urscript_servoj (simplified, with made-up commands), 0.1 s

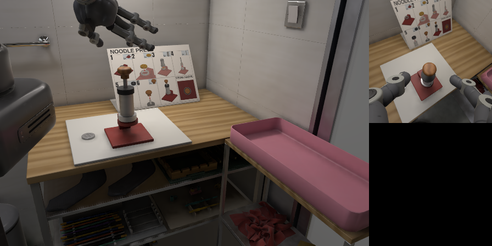R joints -59 7 -74 141 138 11 -55, 565 -111 367, 69 -15 -71, -16 -99 5, 75, tips 0 -51 176, 30 124 157, 0 48 178, -30 122 159. Torso joints 881. Base. Camera -340 -330 497, 92 0 -40, 1 -100 2
servoj([-1.0355, 0.1157, -1.2885, 2.4561, 2.4156, 0.1965, -0.9659])
rq_move(129)
set_thumb([0.000, -0.051, 0.176])
set_index([0.030, 0.124, 0.157])
set_middle([0.000, 0.048, 0.178])
set_ring([-0.030, 0.122, 0.159])
set_torso([0.881])
set_base([0.000, 0.000, 0.0000])

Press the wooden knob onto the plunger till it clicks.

servoj([-1.0987, 0.0975, -1.3441, 2.4584, 2.4655, 0.1749, -1.0103])
set_thumb([0.000, -0.050, 0.176])
set_index([0.030, 0.124, 0.158])
set_ring([-0.030, 0.125, 0.156])
set_base([0.000, 0.000, -0.0001])
